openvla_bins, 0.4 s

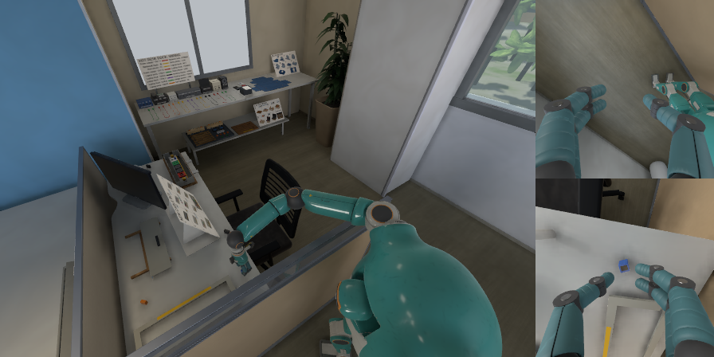R -123 421 1057, 3 75 67, 70 46 -54, 29, tips 0 -23 145, 12 22 147, -12 22 146. L 6 660 306, 2 75 66, 23 -64 73, 51, tips 0 35 146, 12 -33 147, -12 -34 146. Base. Camera 1815, -3 -75 -66

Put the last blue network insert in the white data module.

128 141 142 129 126 127 58 128 128 128 128 128 128 128 128 128 128 128 128 128 128 128 104 128 128 128 128 128 128 128 128 128 128 128 128
